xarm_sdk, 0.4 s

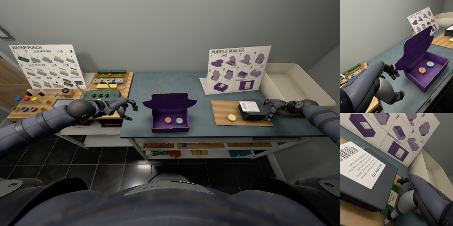R 534 -622 921, 0 -2 -100, 99 -12 0, 96, tips 15 -12 123, 21 107 124, 4 111 124, -10 40 66, -22 39 60. L 437 189 1052, -2 -35 -94, -95 29 -9, 40, tips 15 -19 124, 23 -75 126, 6 -74 125, -10 -41 66, -21 -39 59. Base. Head 0 57. Camera 120 0 1547, 54 0 -84, 0 -100 0
right.set_servo_cartesian([533.6, -622.0, 921.3, 179.9, 0.9, 83.4])
right.set_gripper_position(850)
right.move_thumb(15.1, -11.9, 122.6)
right.move_index(21.2, 107.4, 123.5)
right.move_middle(4.3, 111.1, 124.3)
right.move_ring(-10.3, 40.0, 65.9)
right.move_little(-21.8, 38.6, 59.8)
left.set_servo_cartesian([437.2, 188.6, 1051.9, -174.5, -20.0, -109.1])
left.set_gripper_position(357)
left.move_thumb(15.4, -19.3, 124.5)
left.move_index(23.5, -74.8, 125.7)
left.move_middle(6.4, -74.5, 125.4)
left.move_ring(-9.8, -40.5, 66.0)
left.move_little(-21.4, -39.4, 59.3)
base.move(0.0, 0.0, 0.0)
head.move(-0.1, 57.1)

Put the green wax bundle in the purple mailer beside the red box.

right.set_servo_cartesian([533.0, -622.1, 901.0, 178.4, 0.7, 83.3])
right.move_thumb(15.2, -12.6, 122.8)
right.move_index(21.6, 111.1, 121.7)
right.move_middle(4.2, 111.3, 124.3)
right.move_ring(-10.4, 40.1, 65.4)
right.move_little(-21.5, 38.6, 59.9)
left.set_servo_cartesian([437.3, 188.7, 1051.9, -174.6, -20.0, -108.9])
left.set_gripper_position(356)
left.move_thumb(15.5, -19.2, 124.5)
left.move_index(23.5, -74.3, 125.7)
left.move_middle(6.4, -74.7, 125.4)
left.move_ring(-9.8, -40.6, 66.1)
left.move_little(-21.2, -39.5, 59.3)
